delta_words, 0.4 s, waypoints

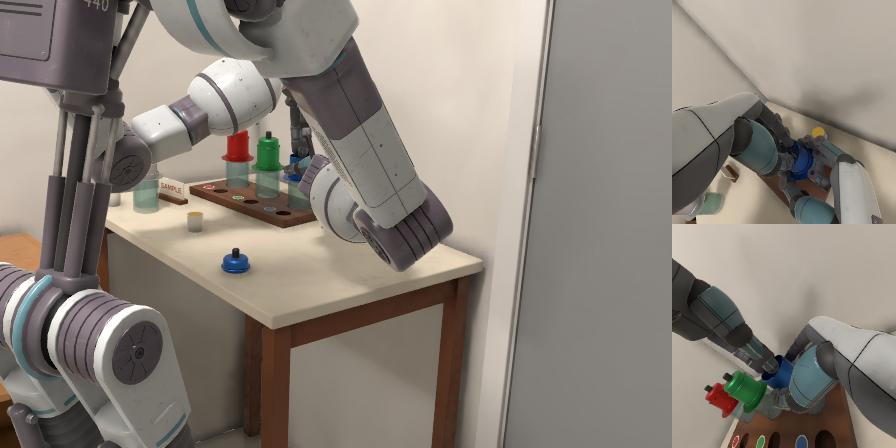R -55 468 1899, -61 25 75, 78 0 63, 30, tips 22 22 153, 23 90 155, 9 56 79. L -59 420 1900, 0 100 0, 15 0 -99, 10, tips 21 -42 153, 34 -72 155, 9 -73 154. Base. Camera 581, 1 30 95, 100 -4 0

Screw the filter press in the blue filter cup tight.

R right 1 down 2 tipaway 0 close 15t499515497i501485497m500499501 L down 6 tipaway 0 close 7t500496499i500502500m500503499 B500500500
